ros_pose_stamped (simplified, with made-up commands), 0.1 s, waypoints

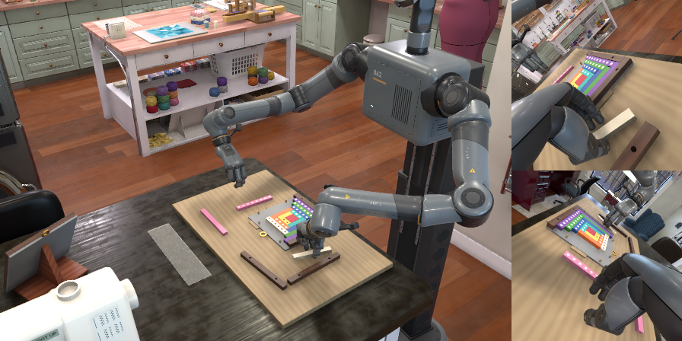R 521 -299 74, 0 3 -100, -1 100 3, 23, tips 16 27 124, 25 67 124, 6 67 124, -13 40 67. L 471 107 38, -1 -4 -100, 20 98 -4, 23, tips 16 -27 123, 25 -66 125, 6 -66 125, -13 -40 66. Base. Camera 1130 1016 997, -40 -76 -52, -88 48 -2
right_pose: {position: {x: 0.5214, y: -0.2989, z: 0.0738}, orientation: {x: -0.004, y: 1.000, z: 0.017, w: 0.001}}
right_gripper: {position: 0.0232}
right_thumb: {thumb_x: 0.0164, thumb_y: 0.0271, thumb_z: 0.1235}
right_index: {index_x: 0.0253, index_y: 0.0667, index_z: 0.1244}
right_middle: {middle_x: 0.0056, middle_y: 0.0668, middle_z: 0.1244}
right_ring: {ring_x: -0.0131, ring_y: 0.0403, ring_z: 0.0667}
left_pose: {position: {x: 0.4706, y: 0.1071, z: 0.0385}, orientation: {x: -0.100, y: -0.995, z: 0.018, w: 0.004}}
left_gripper: {position: 0.0231}
left_thumb: {thumb_x: 0.0164, thumb_y: -0.0268, thumb_z: 0.1235}
left_index: {index_x: 0.0253, index_y: -0.0665, index_z: 0.1251}
left_middle: {middle_x: 0.0056, middle_y: -0.0662, middle_z: 0.1245}
left_ring: {ring_x: -0.0131, ring_y: -0.0403, ring_z: 0.0663}
base: {forward: 0.0000, left: 0.0000, turn_left: 0.000}

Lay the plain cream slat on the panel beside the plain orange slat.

right_pose: {position: {x: 0.5218, y: -0.2990, z: 0.0741}, orientation: {x: 0.000, y: 1.000, z: 0.016, w: -0.001}}
right_gripper: {position: 0.0228}
right_thumb: {thumb_x: 0.0165, thumb_y: 0.0269, thumb_z: 0.1236}
right_index: {index_x: 0.0252, index_y: 0.0667, index_z: 0.1244}
right_middle: {middle_x: 0.0056, middle_y: 0.0669, middle_z: 0.1244}
right_ring: {ring_x: -0.0132, ring_y: 0.0402, ring_z: 0.0668}
left_pose: {position: {x: 0.4705, y: 0.1076, z: 0.0349}, orientation: {x: -0.100, y: -0.995, z: 0.018, w: 0.004}}
left_gripper: {position: 0.0153}
left_thumb: {thumb_x: 0.0163, thumb_y: -0.0312, thumb_z: 0.1235}
left_index: {index_x: 0.0243, index_y: -0.0612, index_z: 0.1251}
left_middle: {middle_x: 0.0056, middle_y: -0.0618, middle_z: 0.1245}
left_ring: {ring_x: -0.0133, ring_y: -0.0403, ring_z: 0.0664}
base: {forward: 0.0005, left: 0.0000, turn_left: 0.000}
